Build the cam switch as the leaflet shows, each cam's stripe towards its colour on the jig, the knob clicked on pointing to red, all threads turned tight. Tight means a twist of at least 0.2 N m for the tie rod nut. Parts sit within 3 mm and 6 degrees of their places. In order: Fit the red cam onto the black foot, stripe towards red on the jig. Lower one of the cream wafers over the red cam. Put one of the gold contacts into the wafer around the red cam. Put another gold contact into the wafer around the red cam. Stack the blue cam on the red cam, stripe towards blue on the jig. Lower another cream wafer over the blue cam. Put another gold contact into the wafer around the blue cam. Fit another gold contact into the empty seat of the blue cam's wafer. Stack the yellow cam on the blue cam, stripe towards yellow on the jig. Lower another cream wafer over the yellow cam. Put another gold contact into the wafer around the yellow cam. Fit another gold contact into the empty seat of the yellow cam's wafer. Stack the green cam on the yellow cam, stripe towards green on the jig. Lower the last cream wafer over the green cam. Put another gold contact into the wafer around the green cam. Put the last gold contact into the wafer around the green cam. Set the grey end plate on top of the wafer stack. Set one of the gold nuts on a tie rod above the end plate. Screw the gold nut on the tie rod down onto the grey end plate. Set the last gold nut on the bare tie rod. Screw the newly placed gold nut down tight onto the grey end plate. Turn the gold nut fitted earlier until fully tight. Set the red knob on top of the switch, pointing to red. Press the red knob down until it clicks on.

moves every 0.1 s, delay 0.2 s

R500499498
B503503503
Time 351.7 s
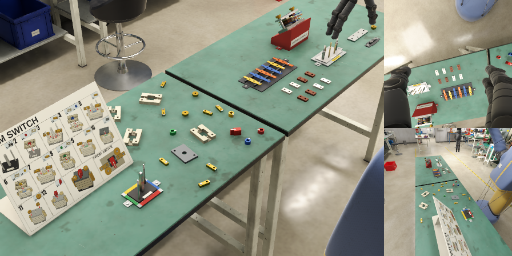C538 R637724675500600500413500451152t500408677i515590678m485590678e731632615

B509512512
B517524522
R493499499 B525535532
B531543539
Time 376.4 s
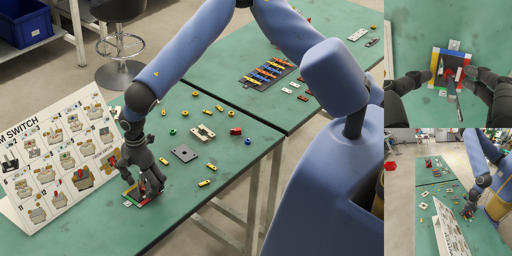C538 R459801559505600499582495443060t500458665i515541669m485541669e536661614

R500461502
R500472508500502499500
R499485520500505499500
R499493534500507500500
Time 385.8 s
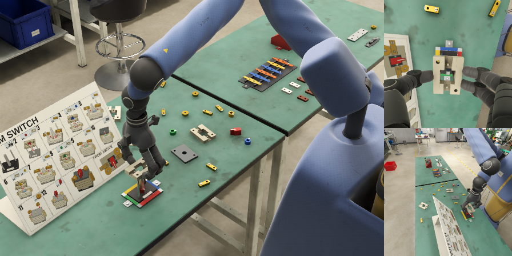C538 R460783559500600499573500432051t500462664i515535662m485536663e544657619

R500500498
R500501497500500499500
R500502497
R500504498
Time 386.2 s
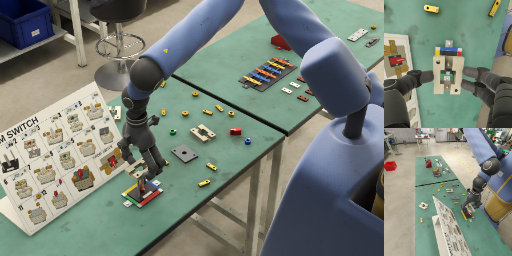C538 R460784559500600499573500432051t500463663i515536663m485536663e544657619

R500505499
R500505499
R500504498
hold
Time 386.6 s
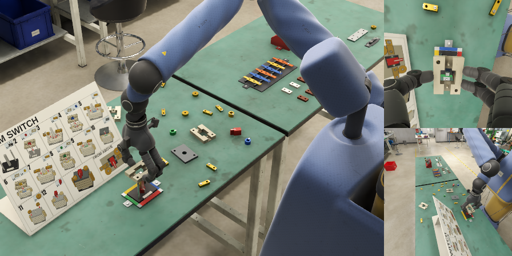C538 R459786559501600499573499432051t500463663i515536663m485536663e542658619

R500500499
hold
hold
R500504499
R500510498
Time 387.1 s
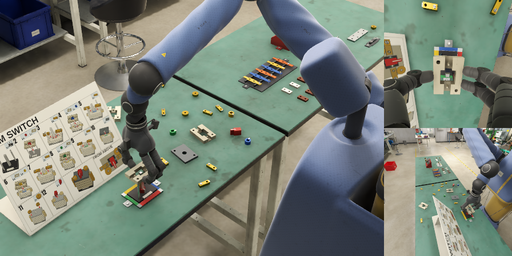C538 R460787559501600499573499432051t500463663i515536663m485536663e542659619

R500519498e491511500
R500525499
R500528498
R501528499
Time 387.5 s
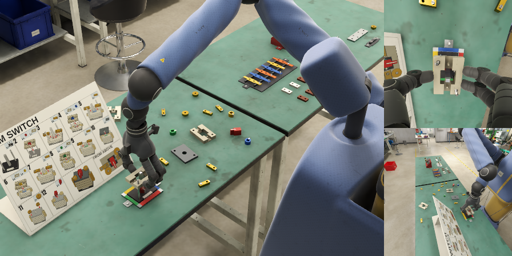C538 R459793559501600499573499432051t500463663i515536663m485536663e540661619

R501521499
R500513498
R500505498
hold
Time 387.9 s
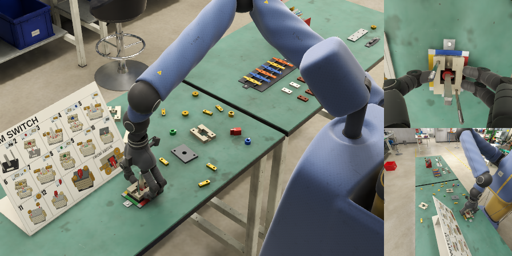C538 R460804559501600499573499432051t500463663i515536663m485536663e536669621

hold
Rt500504499i500497500m500497500
Rt500500501i500499500m500499500
Rt500499502i500501502m500501502
Rt500498504i500503505m500503505
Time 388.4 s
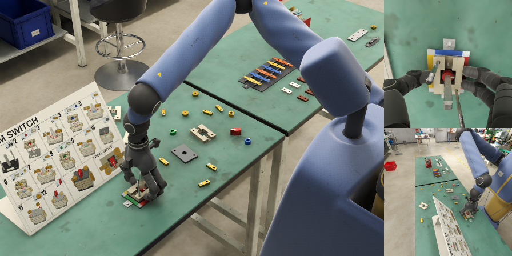C538 R460805559501600499573499432052t500462663i515536663m485536663e535670621

Rt500497506i500503506m500503506
Rt500494509i500506510m500506510
hold
R500501499500500499500t500493505
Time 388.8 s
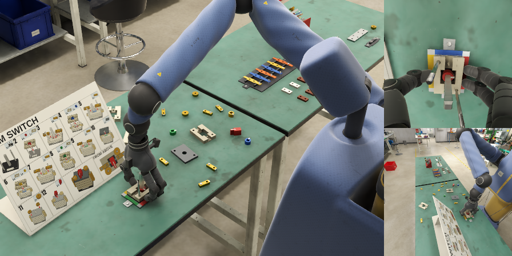C538 R460804559501600499573499432057t500460668i515540669m485540669e536670621

Rt500494502i500503502m500502502
Rt500494500
Rt500494500
R500504499
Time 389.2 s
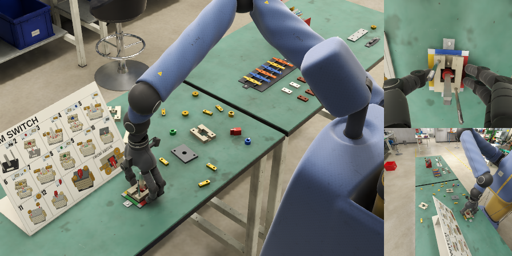C538 R460803559500600500573500432061t500461672i515544675m485545675e536669621

R500502499t500493502
R500500499t500493502
R500497500t500492503
R500493499t500496502
R500490499t500500501
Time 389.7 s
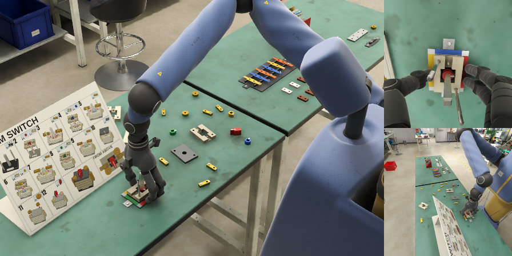C538 R460804559501600500573499432065t500457672i515545675m485545675e535669621

R500490498e502493497
R500492498
hold
R500499499
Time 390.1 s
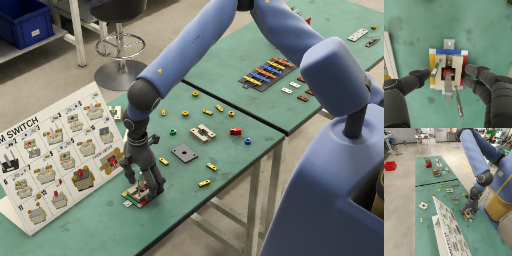C538 R460801559501600499573499432069t500453673i515545675m485545675e537667620

hold
hold
R500493499t500506493i500491487m500492487
R500487499t500512487i500488485m500488485
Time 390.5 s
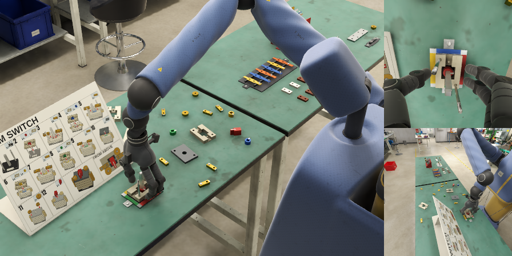C538 R460800559501600499573499432068t500454673i515545675m485545675e537666620

R500484499t500512486i500489487m500489487
R501482499i500490495m500490495
R503472499500502500500t500503497i500491499m500491499
R508463500500504500500t500502500i500488500m500488500
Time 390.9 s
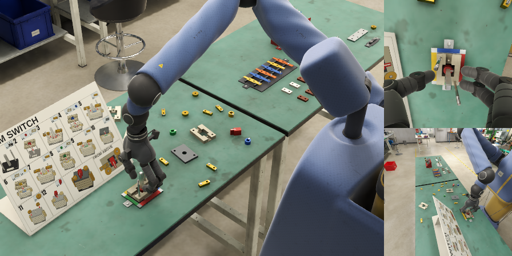C538 R460796559501600499573499432045t500465662i515533661m485533662e538664620

R521466502501508500500t500504501i500495500m500495500e523481507
R534478505501513500500t500506500i500495499m500495499e527487515
R547498507500520500500t500507500i500497500e529501527
R556516509500525499500e528513534
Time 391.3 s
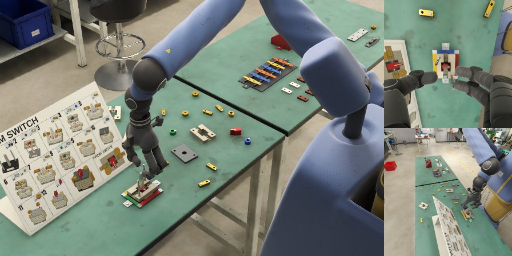C538 R464783560501600500569499427030t500469659i515522660m485522661e546656621

R560531509500526499500t500504500i500499500e524522535
R557538508500525499500t500504500m500499500e520526533
R547539506500521499500t500501499i500498499m500498500
R535534504500515500500t500502500i500500501m500499500
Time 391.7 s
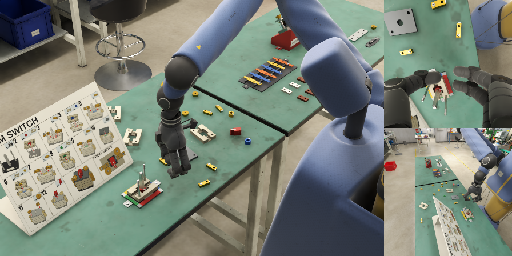C538 R487788564500600500540500409021t500476659i515519660m485520660e558659634

R520524501501508499500t500502499i500498500m500499500
R509514500500504499500t500502500i500501500m500501500
R502506499t500501500
hold
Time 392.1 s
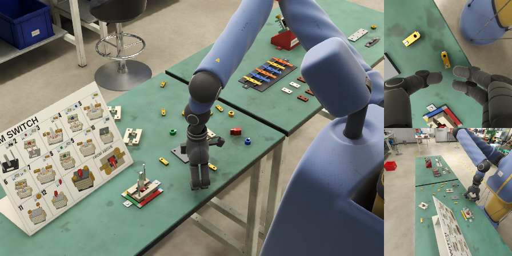C538 R502803566500600500518500402017t500479658i515518660m485519660e562669643

hold
hold
R500500498
R500502499
R500504500501501500500
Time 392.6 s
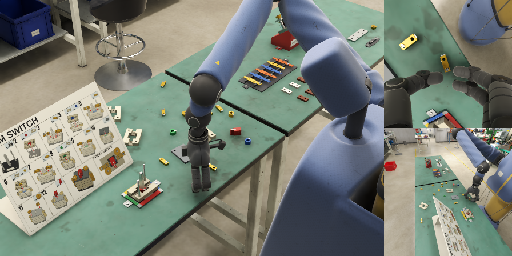C538 R503804566500600500517500401017t500480658i515519660m485519660e562671644

R499505500501502500500
R499505499
R500505499
R500504499
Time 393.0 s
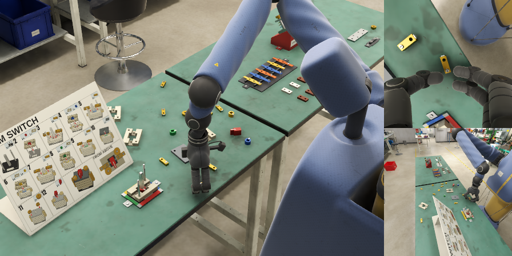C538 R503806566500600501515501401017t500480658i515519660m485519660e560672643

R500504499
R500503499
R500503498e499502501
R500499499e501502502
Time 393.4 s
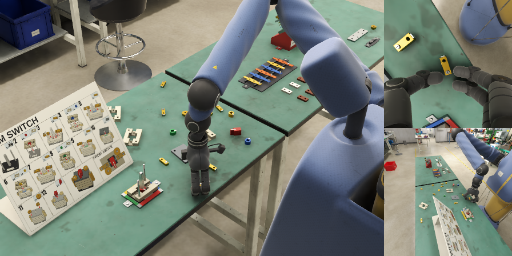C538 R503809566500600501515501401017t500480658i515519660m485519660e559674644

Rm500500501
hold
R500499498
hold
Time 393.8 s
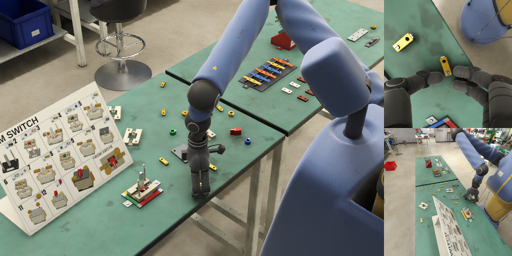C538 R503809567500600501515501401017t500480658i515519660m485519660e559674644

hold
Rm500499500
Rt500505500i500495500m500495500
hold
Rm500495500
Rt500503500i500495500m500495500
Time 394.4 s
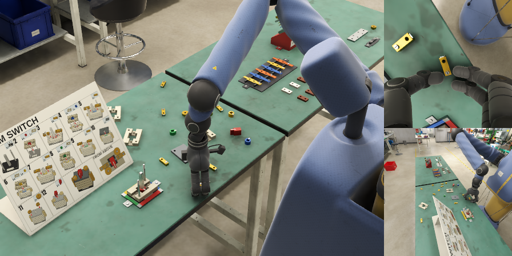C538 R503809566500600501515501401012t500482658i515517660m485516660e559674644

Rt500503500i500495500m500495500
Rt500498500i500501500m500495500
Rm500495500
Rt500502498i500497498m500500499
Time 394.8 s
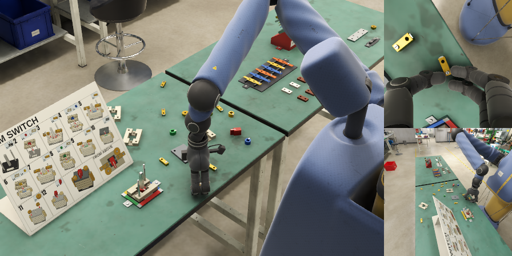C538 R503809566500600501515501401005t500485659i515514661m485511660e559674644

Rt500506497i500495498m500499498
Rt500508497i500493498m500498498
R500495499
R500488499i500493497
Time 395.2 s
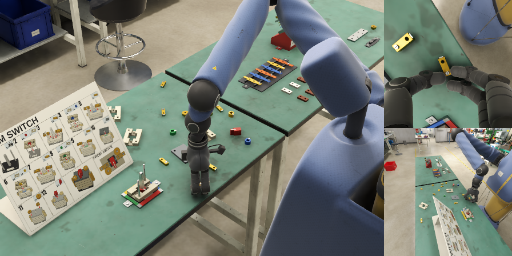C538 R503809566500600501515501401003t500485658i515514660m485508659e559674644

R496476497t500506497i500491496m500498499
R489464495500499500500
R476455491501497501500e503471484
R463452486502495502500e494468475
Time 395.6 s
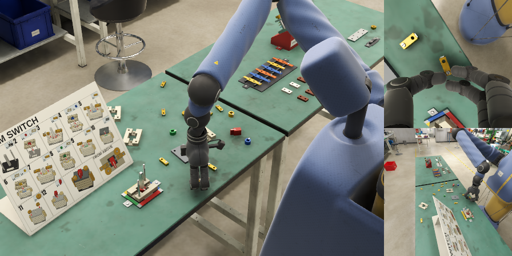C538 R502802566500600501515501401001t500486659i515514661m485506658e561671643

R452457481503493502500e483473469
R445467480503491503500e474481466
R442480480504490504500e468488464
R442491480504491504500e464495463
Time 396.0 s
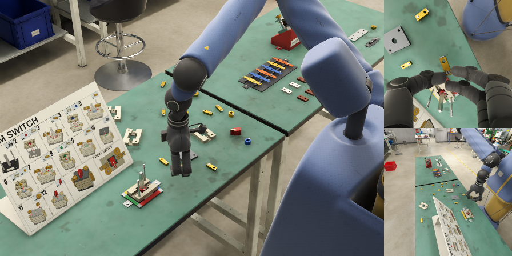C538 R484783560497600503524504403001t500486659i515514661m485505657e558658633

R445498480504492504500e464501464
R449500481503494504500e467503467
R458504485503496503500
R471509489
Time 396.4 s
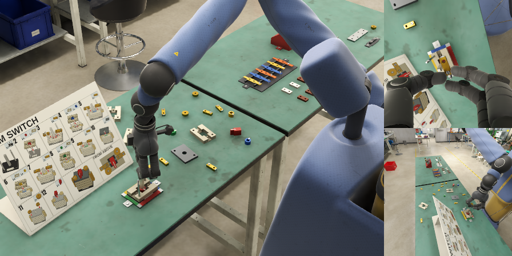C538 R460780552492599508536510407001t500486659i515514661m485505657e543655617

R484519494501499502500
R494529498
R500535500
R502535499e489521504
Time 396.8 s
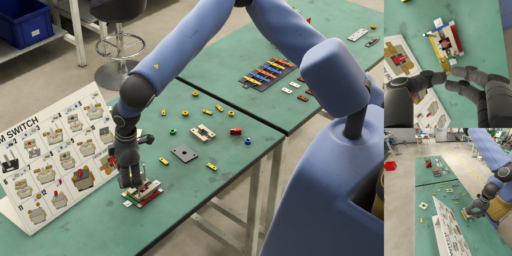C538 R448786549490599510538513408001t500486659i515514661m485505657e533658608

R501528498
R501517498
R500508499
hold
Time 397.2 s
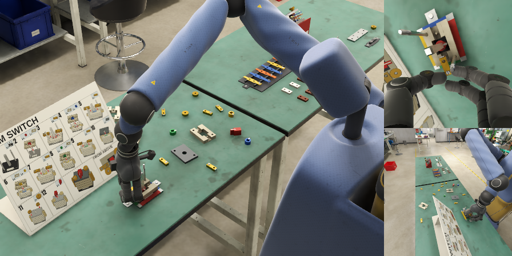C538 R448799549490599510538513408001t500486659i515514661m485505657e528666609

hold
hold
hold
R501499499
hold
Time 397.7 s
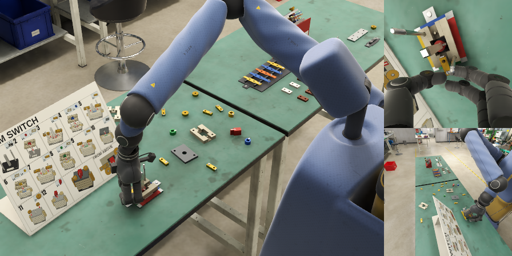C538 R449801549490599510538513408001t500486659i515514661m485505657e527668609

R501500499500499500500
R501501499
R501502499
R501502498
R502501498
R502500499499500499500
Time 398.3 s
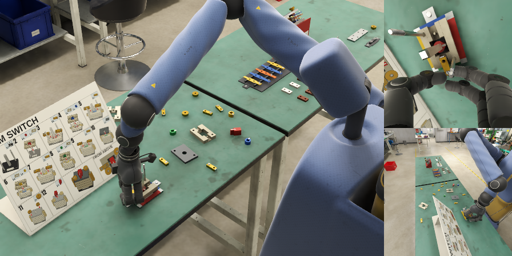C538 R449802549489599509539513409001t500486659i515514661m485505657e527668610

R501500500498500497500
R501501501497500497500
R501502501497500497500
R499502499
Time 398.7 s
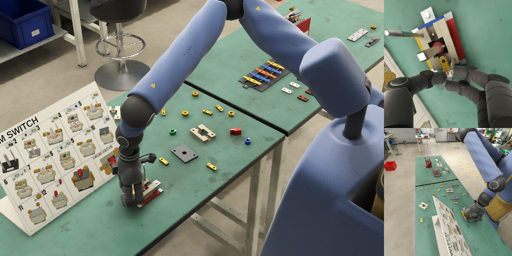C538 R449802549491599508539511409001t500486659i515514661m485505657e527670610

R498501497499500498500
R499501498499500498500i500490495
R500501499
R501501500
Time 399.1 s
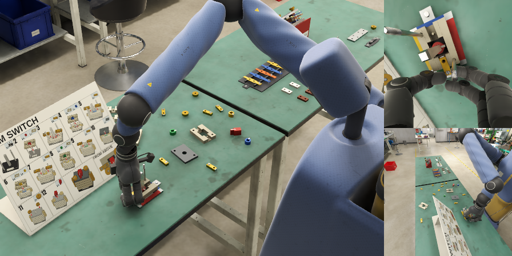C538 R449803549495600505539506408001t500486659i515514661m485505657e527672612

hold
hold
Rt500506497
R500499498t500503499i500495498
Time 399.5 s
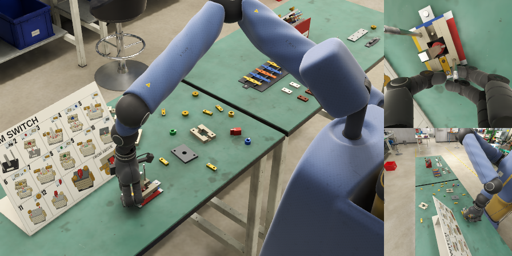C538 R449804549496600504539505408001t500486659i515514661m485505657e527672612

R499499497t500499500i500500501
R498498497t500498500i500502500m500502500
R498496496t500497500i500503500m500503500
R498490496t500496499i500505499m500505500
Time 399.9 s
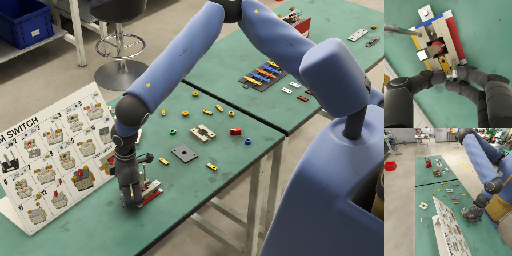C538 R449804548496600504539505408002t500485659i515514661m485505657e526672612

R497485495t500495500m500511502
R498483496m500510502
R499481498t500498500m500508502e505489498
R500471500e509483498
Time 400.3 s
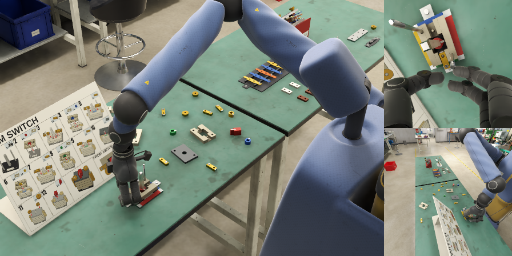C538 R448800547496600504539505408012t500481659i515519661m485513658e526671610

R501461500500499500500m500502501e513478498
R504464504500494499500e515479501
R508472510500487499500e518481505
R515485521500476499500e522484513
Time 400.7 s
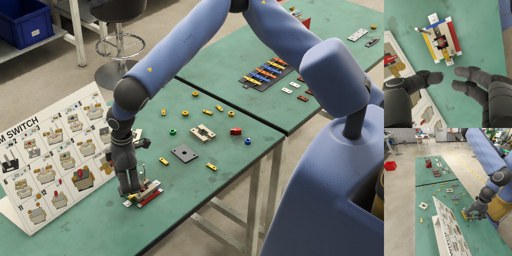C538 R448787547495600504541505409017t500479659i515519661m485518660e530663609

R522495530501466499500e527486519
R527498538501461499500e533486523
R531501543500459498500e536487525
R533506545500459498500
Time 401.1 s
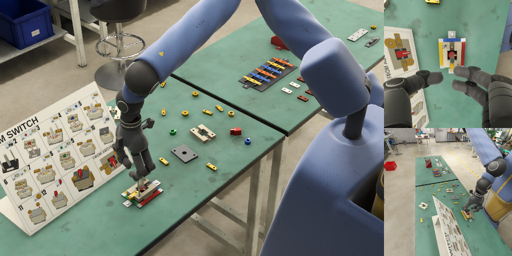C538 R455782558496600503573505432017t500479659i515519661m485518660e540655614

R532514543500459498500
R531526542501459498500
R528535539501461497500e516507519
R522537531500467497500e507510514
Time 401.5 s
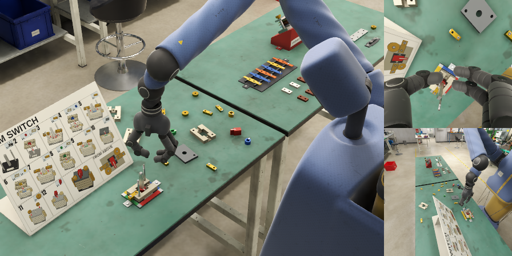C538 R469786577497600500599503487017t500479659i515519661m485518660e556651625

R516533522500475498500e501512511
R510524512500486499500e498511508
R505515504501494500500
R501506500
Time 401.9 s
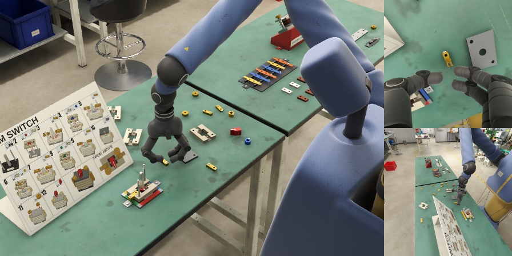C538 R478802590500600499595500531017t500479659i515519661m485518660e560654631

hold
R499498499500500500500
hold
hold
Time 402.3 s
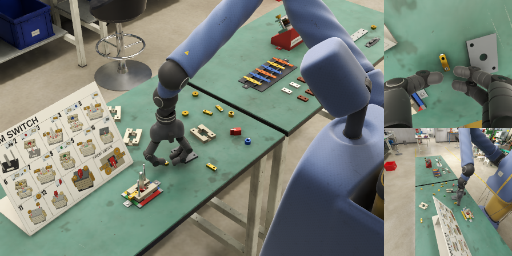C538 R479804590500600500594500533017t500479659i515519661m485518660e560656632

hold
hold
R500499498
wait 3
R500500498
R499502498
R499504498
R499505499
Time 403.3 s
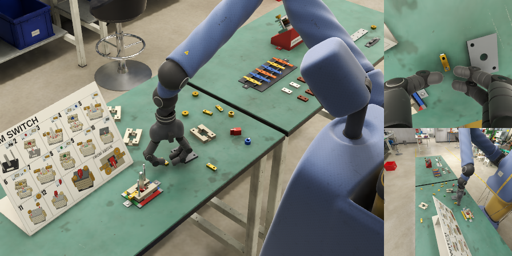C538 R479805590500600500594500534017t500479659i515519661m485518660e559656632

R500505499501499500500
R500504499
R500504498
R500504498
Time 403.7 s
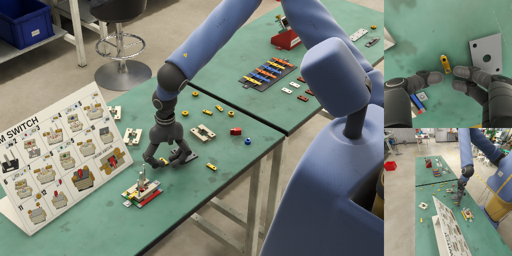C538 R478807590500600500594500534017t500479659i515519661m485518660e558658632

R501504499
R500503499
R500499499
Rm500501500
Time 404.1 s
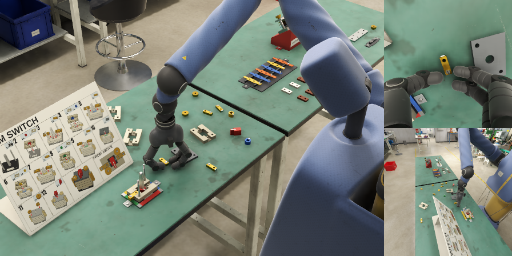C538 R478809590501600500594499534017t500479658i515519660m485518660e557659632

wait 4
Rt500503500i500497500m500498500
Rt500505500i500495500m500495500
Ri500495500
Rt500504500i500495500m500495500
Rt500503500i500495500m500495500
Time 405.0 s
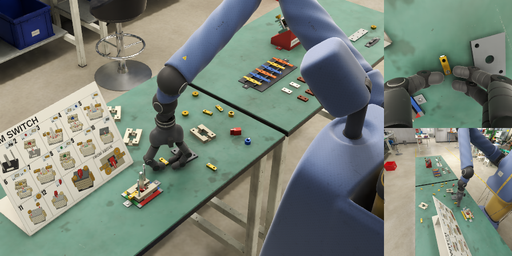C538 R478809590500600501594499534013t500482658i515517660m485517660e557659632

Rt500498500i500499500m500495500
Ri500501500m500495500
Rm500495500
Rt500503499i500497499m500500499
